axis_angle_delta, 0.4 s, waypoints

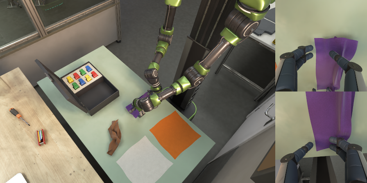R 387 -2 881, 0 -4 -100, 4 -100 4, 42, tips 0 -30 146, 12 29 146, -12 29 147. L 575 11 882, 0 -4 -100, -3 -100 4, 42, tips 0 30 146, 12 -29 146, -12 -29 147. Base. Camera 1015 444 2084, -39 -39 -83, -74 67 3

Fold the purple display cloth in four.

right position: 0.0 0.1 -1.7; thumb: 0.0 0.1 0.0; middle: 0.0 0.0 0.0
left position: 0.0 0.0 -1.7; gripper: 4.2; thumb: 0.0 0.0 0.0; index: 0.0 0.0 0.0; middle: 0.0 0.0 0.0
base: 0.0 0.0 0.0
